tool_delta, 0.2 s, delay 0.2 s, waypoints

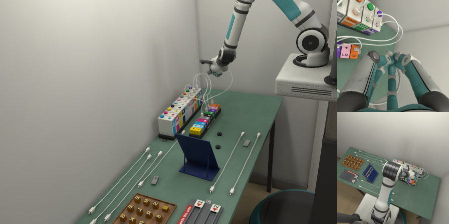R 192 698 1733, -19 62 76, 87 -24 42, 5, tips 0 -9 142, 12 -4 149, 9 6 144, -8 7 143, -12 -4 149. Base. Camera 1775, -5 48 88, 99 10 0

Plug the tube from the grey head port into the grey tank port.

R500483495505502483495t500504498i474509482m489491492r510491492l524508483 B500500499
